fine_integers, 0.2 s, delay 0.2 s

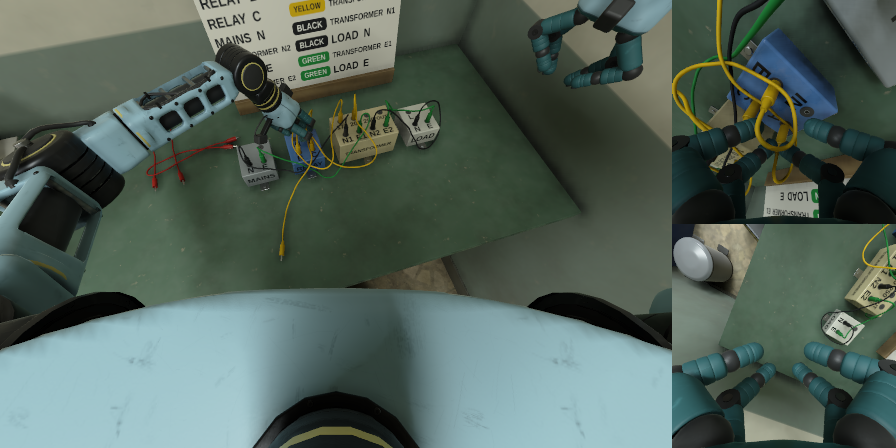R 458 -333 325, 0 0 -100, 68 73 0, 33, tips 19 -24 109, 19 24 109, -19 17 131, -19 -17 131. L 574 90 80, 20 -35 -92, 53 82 -20, 32, tips 19 24 109, 19 -24 109, -19 -14 131, -19 2 125. Base. Head 0 68. Camera 109 -1 593, 38 0 -93, 0 -100 0
45769,-33330,32494,11485,29229,-10,3253,1857,-2433,10893,1857,2440,10933,-1857,1672,13116,-1857,-1675,13110,57422,8967,8000,7450,27212,-4218,3198,1857,2394,10942,1857,-2424,10916,-1857,-1434,13099,-1857,196,12515,0,0,0,13,11802

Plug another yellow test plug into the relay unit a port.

45889,-33322,32446,11488,29237,-36,3252,1857,-2438,10898,1857,2447,10939,-1857,1715,13123,-1857,-1670,13115,57483,8829,6306,7482,27335,-4177,3190,1857,2400,10947,1857,-2438,10925,-1857,164,12404,-1857,-1104,11792,-1,10,2,-1,11802
